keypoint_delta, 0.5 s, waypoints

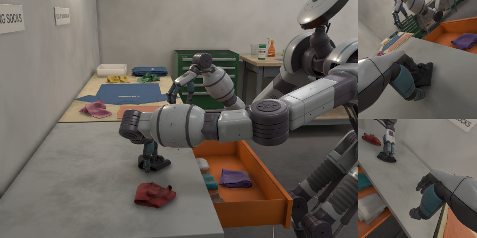R 13 440 1673, -12 99 -8, -83 -14 -53, 65, tips 21 15 153, 30 101 154, 6 101 155. L -110 562 1216, 3 99 14, -13 15 -98, 67, tips 21 -15 153, 30 -102 154, 6 -102 154. Base. Camera 1394, 0 30 95, 100 -1 0

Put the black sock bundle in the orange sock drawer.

R500501500497499498505500503t500500500i500499500m500498500 L519502504512500495472499505t500500500i500500500m500500500 B499500500
